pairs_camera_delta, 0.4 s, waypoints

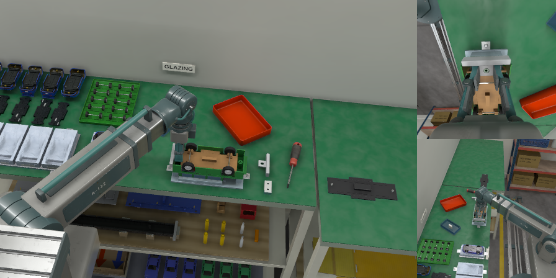R -91 45 1641, -6 67 74, 9 -74 67, 25. Base. Camera 1337, 5 -67 -74

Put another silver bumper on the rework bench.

position x=+0 y=-23 z=-26 rotation rx=+0.0 ry=+0.0 rz=+0.0 grip=-4
